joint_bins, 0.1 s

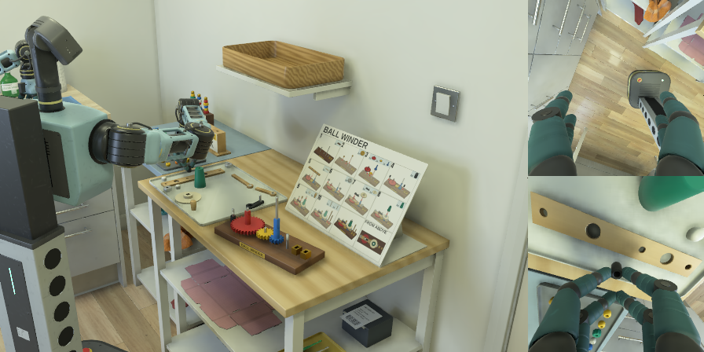R joints 75 11 -72 59 -106 88 51, 581 -40 846, 2 14 -99, -99 12 0, 11, tips 19 -12 131, 19 15 131, -19 6 130, -19 -6 130. L joints 78 97 -46 128 -68 114 -54, 302 371 1046, 0 0 -100, 0 -100 0, 112, tips 19 66 131, 19 -66 131, -19 -66 131, -19 66 131. Torso joints 626. Base. Camera -960 -1182 1620, 81 43 -40, 47 -88 0

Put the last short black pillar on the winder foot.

130 134 130 134 130 132 128 0 128 128 128 128 128 128 128 128 128 128 128 128 128 128 128 128 128 128 128 255 128 128 128 128 128 128 128 128 128 128 128 128 128 128 128 128
